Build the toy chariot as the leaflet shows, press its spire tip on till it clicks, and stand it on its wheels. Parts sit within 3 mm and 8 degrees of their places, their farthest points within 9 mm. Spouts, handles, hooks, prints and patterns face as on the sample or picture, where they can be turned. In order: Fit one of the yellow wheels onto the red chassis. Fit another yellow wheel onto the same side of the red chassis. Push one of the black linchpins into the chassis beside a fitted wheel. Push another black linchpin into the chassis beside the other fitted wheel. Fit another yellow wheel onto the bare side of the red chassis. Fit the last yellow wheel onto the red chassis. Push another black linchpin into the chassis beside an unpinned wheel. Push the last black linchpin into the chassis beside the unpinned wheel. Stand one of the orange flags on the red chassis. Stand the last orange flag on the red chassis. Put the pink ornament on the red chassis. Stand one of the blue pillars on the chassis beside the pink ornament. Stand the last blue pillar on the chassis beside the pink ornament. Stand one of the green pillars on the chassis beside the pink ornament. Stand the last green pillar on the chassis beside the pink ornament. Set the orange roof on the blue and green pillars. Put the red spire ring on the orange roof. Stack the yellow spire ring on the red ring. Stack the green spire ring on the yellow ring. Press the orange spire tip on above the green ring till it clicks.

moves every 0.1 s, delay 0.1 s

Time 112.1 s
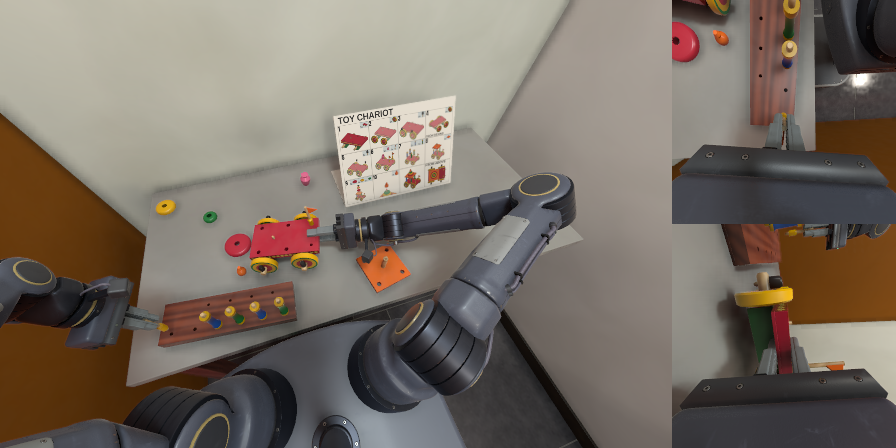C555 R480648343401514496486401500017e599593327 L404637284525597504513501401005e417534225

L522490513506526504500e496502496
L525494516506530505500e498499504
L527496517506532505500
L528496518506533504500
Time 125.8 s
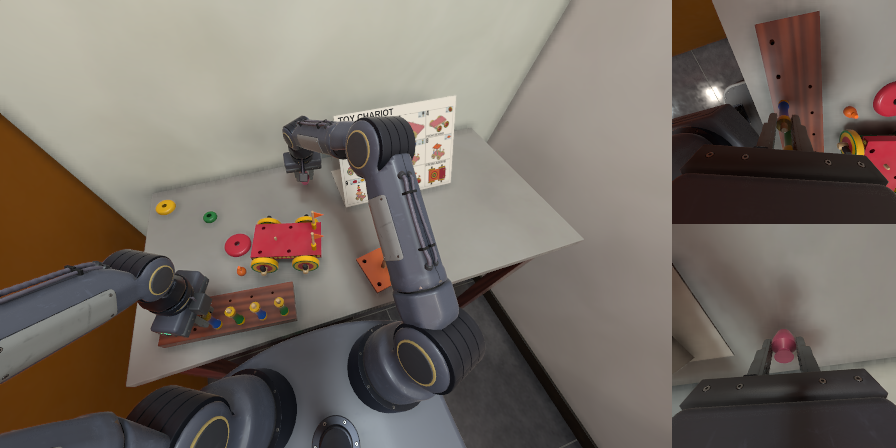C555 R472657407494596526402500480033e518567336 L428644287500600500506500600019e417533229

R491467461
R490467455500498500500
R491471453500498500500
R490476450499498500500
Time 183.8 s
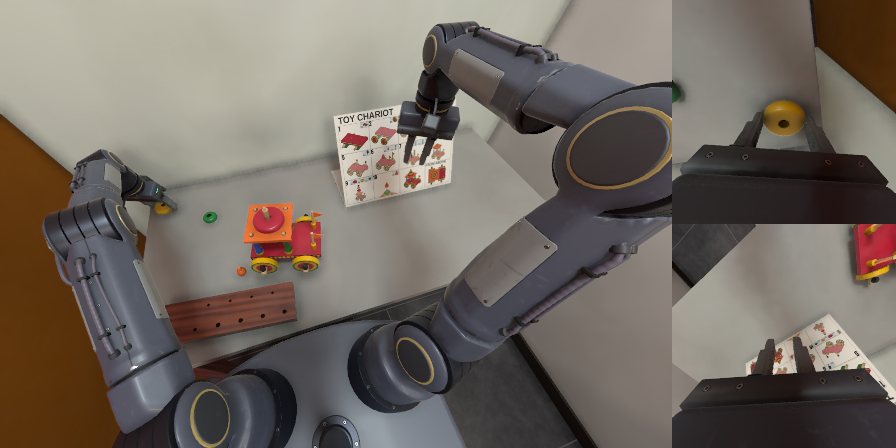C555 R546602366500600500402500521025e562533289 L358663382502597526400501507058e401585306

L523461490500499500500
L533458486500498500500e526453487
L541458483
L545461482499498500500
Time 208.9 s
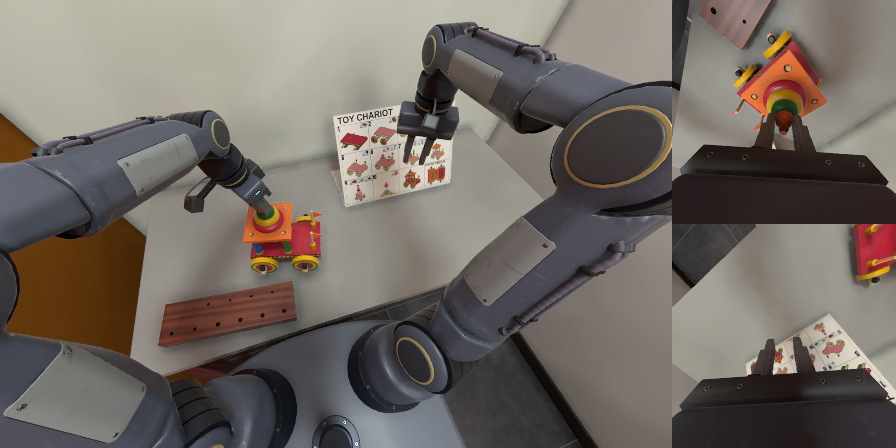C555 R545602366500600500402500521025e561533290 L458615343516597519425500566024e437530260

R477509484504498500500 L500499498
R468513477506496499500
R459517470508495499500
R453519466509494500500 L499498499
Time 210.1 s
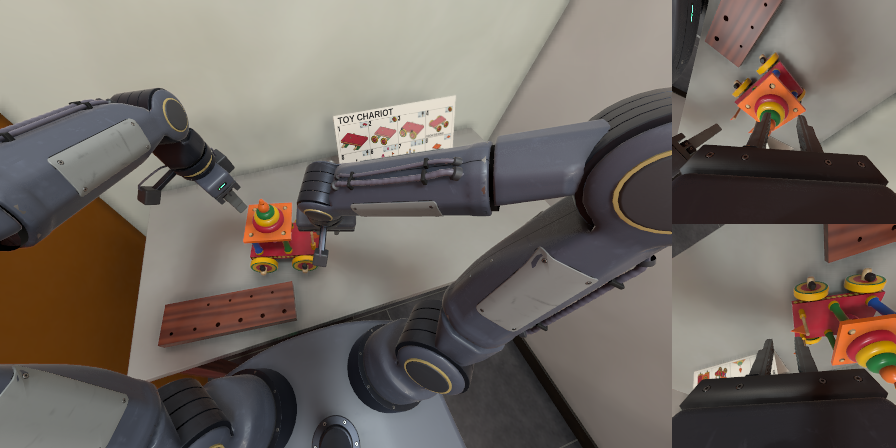C555 R493625330499594534400500499029e558531285 L443606337514598516425500567037e432530253

R468536477505497500500 L439495479497500502500
R478543484504498501500 L440494479497500502500
R489548491 L439494478497500502500
R497548496 L441494478498500503500
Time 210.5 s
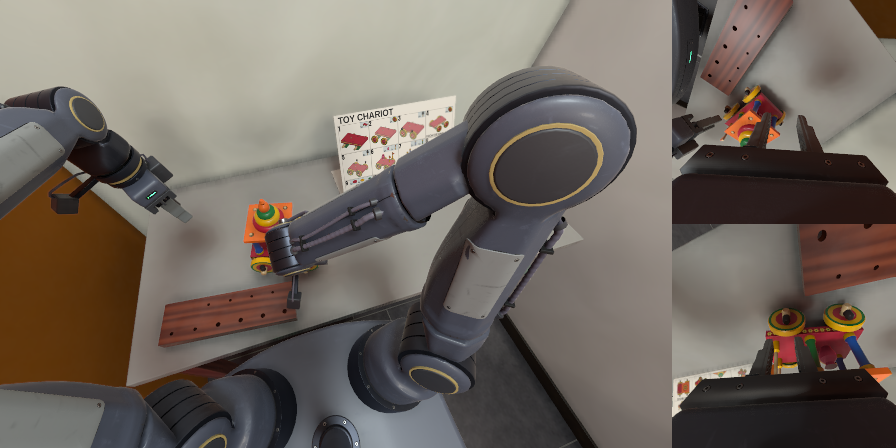C555 R480642321498591541400500494029e538531291 L416604329512599513425500567037e425530246

R500541499 L446495480498500503500
R501533499 L452496482498500502500e498500504
R502522500 L463496487
R502515500 L476497491499500502500
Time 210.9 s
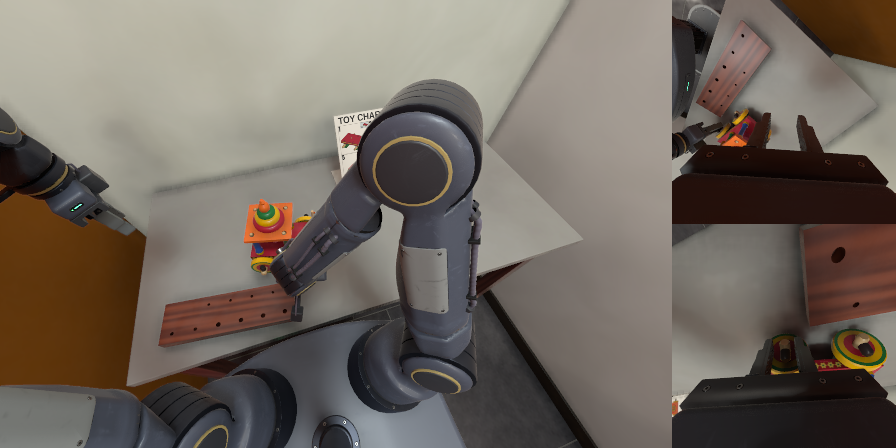C555 R480659321498591540400500494029e519535295 L393602321509599510425500566037e422531245

R501507499 L488498495
R501502499 L497499498
hold
hold
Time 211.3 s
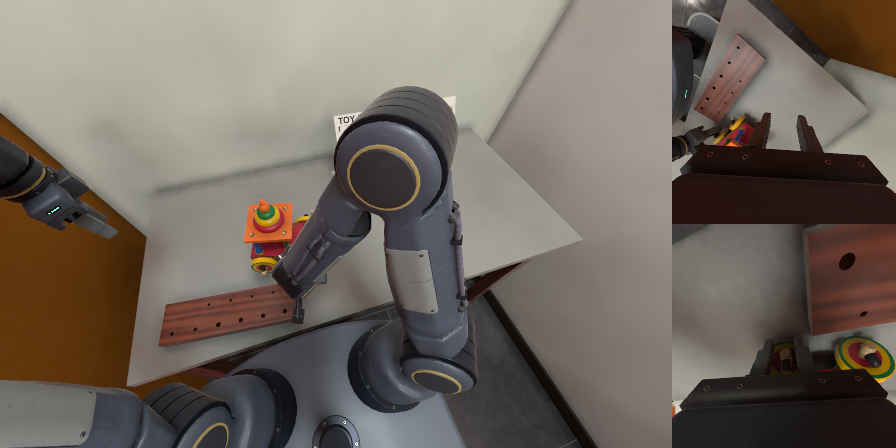C555 R480662321497591541400500494029e514537295 L388602319508599509425500566037e421531246

R501499500
L501499499
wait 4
R502500500 L503499500
hold
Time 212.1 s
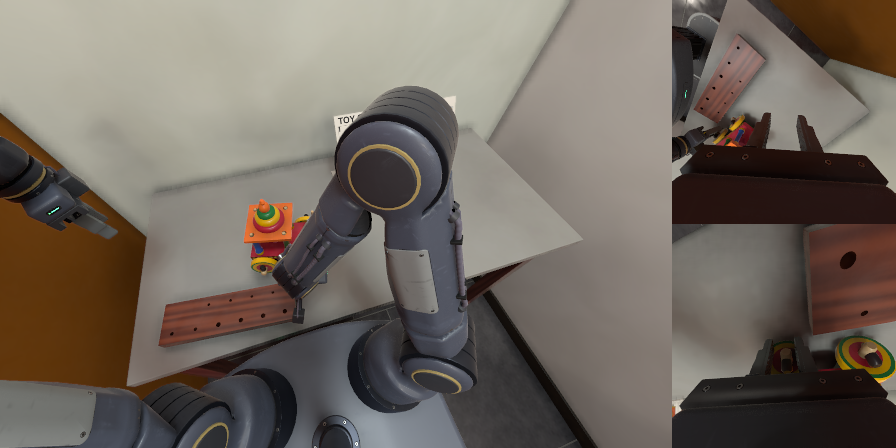C555 R480662321497591541400500494029e514537296 L388602319508599509425500566037e421531246

hold
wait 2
R501499500 L501499499
R502499501500499500500
R502499502
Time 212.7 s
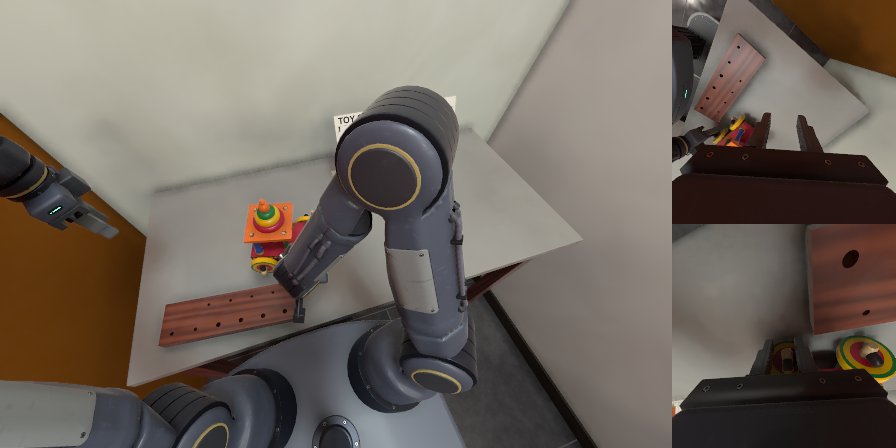C555 R480662321497591541400500494029e514537296 L389602319508599509425500566037e421531246

R501499502
R500499503
R501500503
R501500503
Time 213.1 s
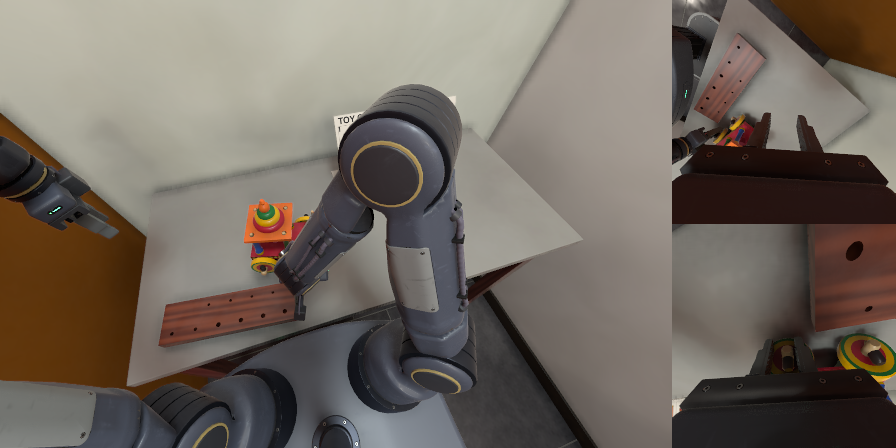C555 R480662323497591540400500493029e515537296 L389602319508599509425500566037e421531246

R501499499
hold
hold
hold
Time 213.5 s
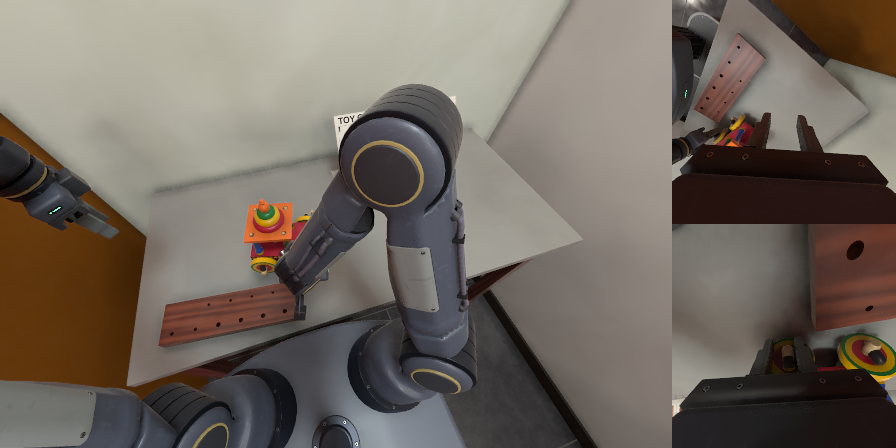C555 R481662323497591540400500493029e515537296 L389602319508599509425500566037e421531246

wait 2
R501500500
R501500501
R501500502
hold
R501500501
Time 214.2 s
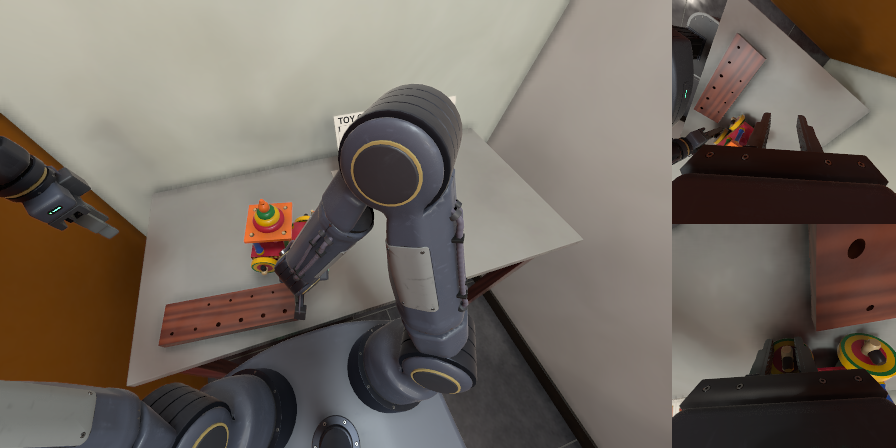C555 R481662323497591540400500493029e515537297 L389602319508599509425500566037e421531246

hold
hold
R500499500
hold
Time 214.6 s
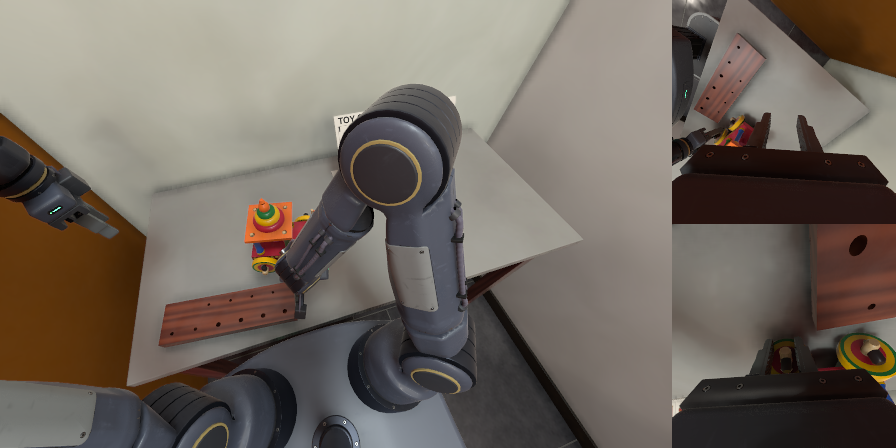C555 R481662323497591540400500493029e515537297 L389602319508599509425500566037e421531246

hold
L503501505500504500540
L506504512500508501540
L510508523499514502540
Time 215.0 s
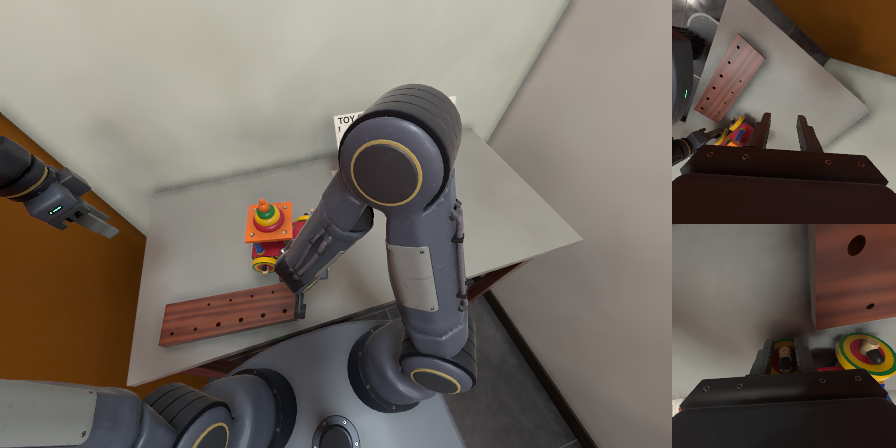C555 R480662323497591540400500493029e515537297 L389602320508599509427500568037e422531247

L513511533499521502540
L517514543499527502540
L519517548499531502539
L520518549499532502500
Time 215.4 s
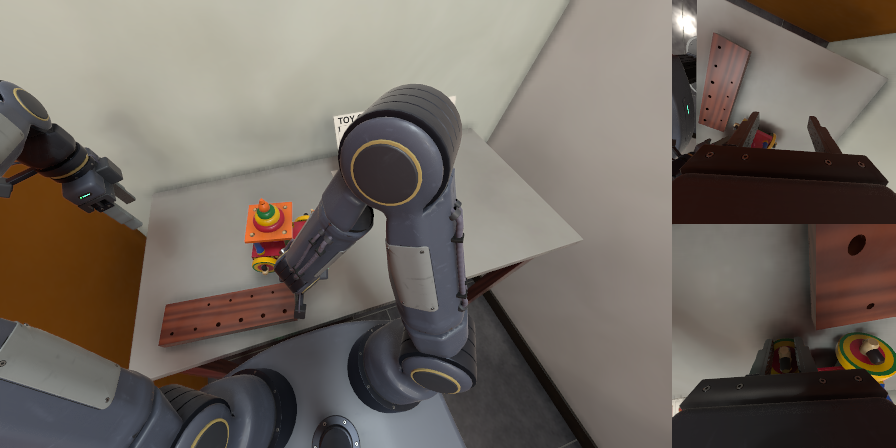C555 R480662323497591540400500493029e515537297 L394607334507600505450499587076e424534262

L521518549499532502500
L525519547500533502500
L528521543499533501500
L532522538499532500500e510525539
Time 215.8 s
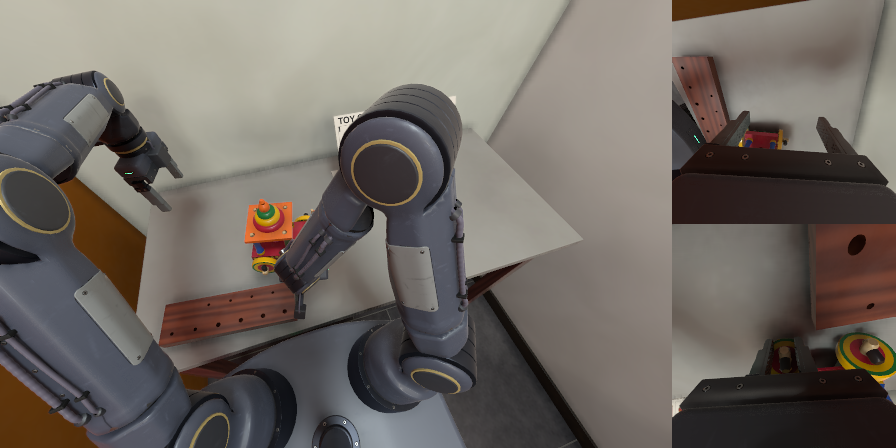C555 R480662323497592540400500493029e515537296 L403615355506600500497501600101e426543283

R501500500 L536524535499532500500
L540525531499532500500
L541525526498532499500
L544525519498532498500
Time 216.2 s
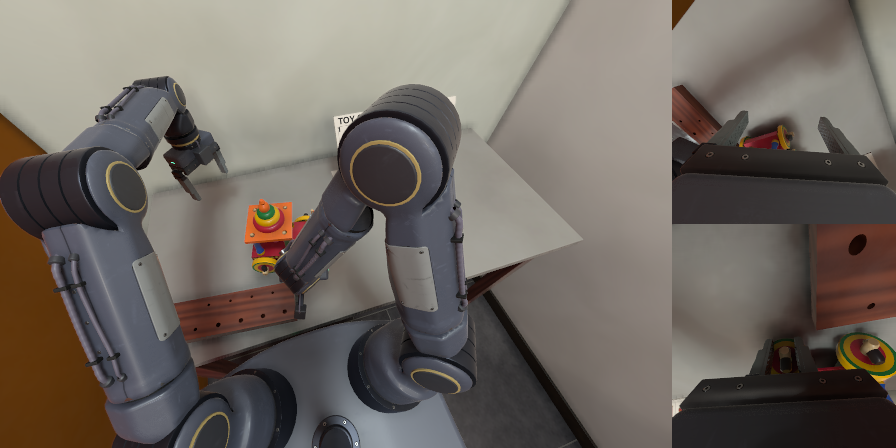C555 R480662323497592540400500493029e514537296 L418626371504600494544503590101e430554298

L547526512498532498500
L548525502498532498500
L550524494498532497500
L549523489498531496500e519503503
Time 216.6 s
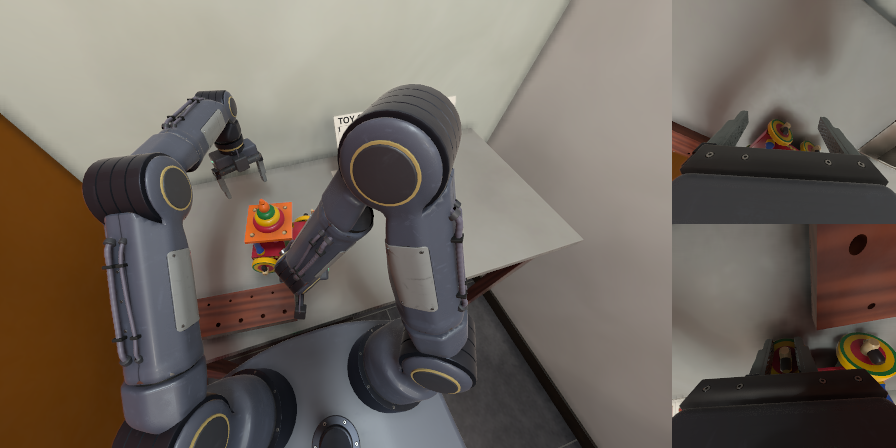C555 R480662323497592540400500493029e514537296 L438638376503599488581505558101e437562306

L546524486498529496500
L540526487498525497500
L530526490498519498500
L519526493499512498500
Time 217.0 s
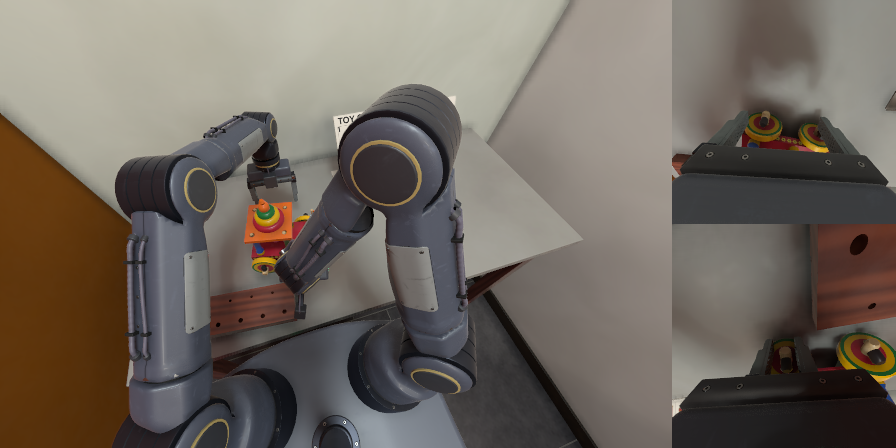C555 R480662323497591540400500493029e514537296 L457648371502599484598501519101e444564308

L509524496500505499500
L502519498500502500500
L500512499
L500507499
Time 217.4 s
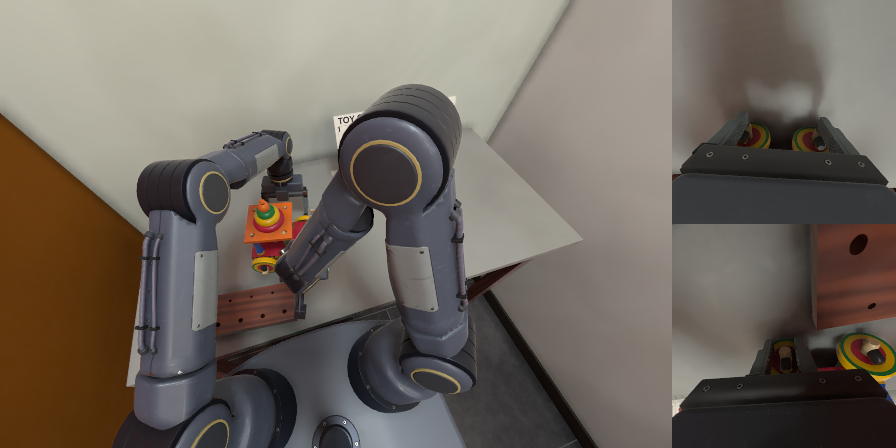C555 R480662323497591540400500493029e514537296 L463659370501598482600500507101e447568311

hold
hold
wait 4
L499499499
hold
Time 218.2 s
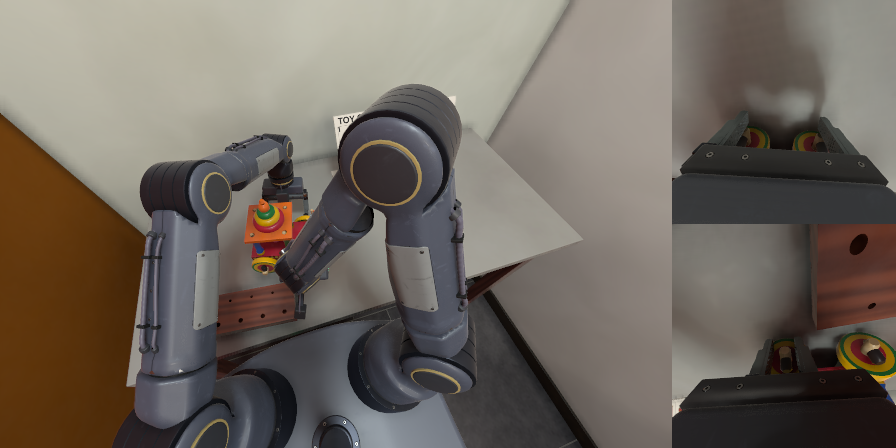C555 R480662323497591540400500493029e514537296 L463661370501598483600500507101e447568311

hold
hold
L500499498
L501499496
L501499495
